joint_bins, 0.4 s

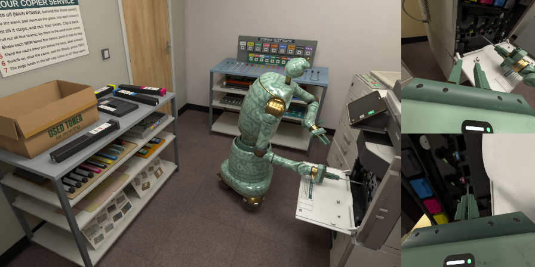R joints 10 7 2 98 -11 5 -75, 609 -284 599, 100 1 -2, -2 0 -100, 4. L joints 80 35 -103 124 -5 -66 -75, 529 -9 675, 73 -59 -35, -63 -78 0, 28. Torso joints 94. Base. Camera 330 -1739 1629, -36 79 -50, 91 41 0

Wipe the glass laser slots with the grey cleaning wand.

154 128 124 105 127 125 130 0 128 128 128 128 128 128 128 64 128 128 128 128
